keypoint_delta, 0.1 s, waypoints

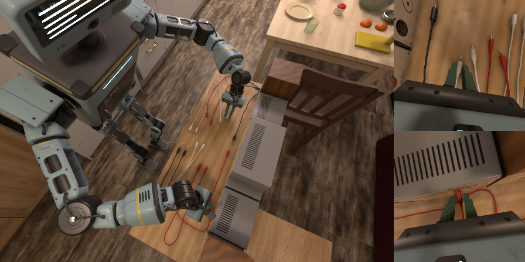R 35 797 26, 45 87 -21, -42 0 -91, 22. L 150 829 501, -22 87 -45, -90 1 44, 14. Base. Camera 844, -2 90 44, 100 2 0

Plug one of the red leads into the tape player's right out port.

R499502500503499502498499495 L501501500513500492489500504 B500500500
